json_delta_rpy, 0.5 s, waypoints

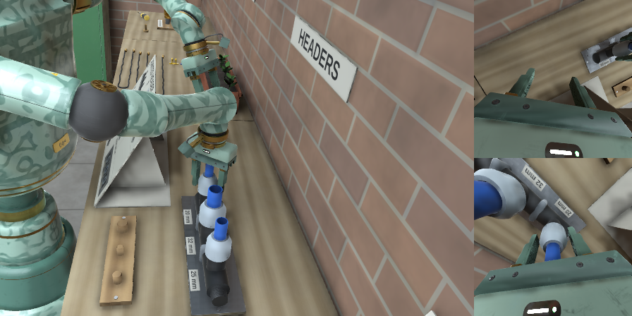R 483 64 100, 1 -1 -100, -97 25 -1, 57. L 413 322 212, 41 -13 -90, -29 -96 0, 70. Base. Camera 630 -683 672, -10 84 -54, 97 19 12

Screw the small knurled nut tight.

{"right": {"position": {"x": 0.5, "y": 0.5, "z": 0.1}, "rotation": {"roll": 0.0, "pitch": 1.0, "yaw": 68.0}}, "left": {"position": {"x": 0.0, "y": 0.2, "z": 0.0}}, "base": {"forward": 0.0, "left": -0.2, "turn_left": 0.0}}
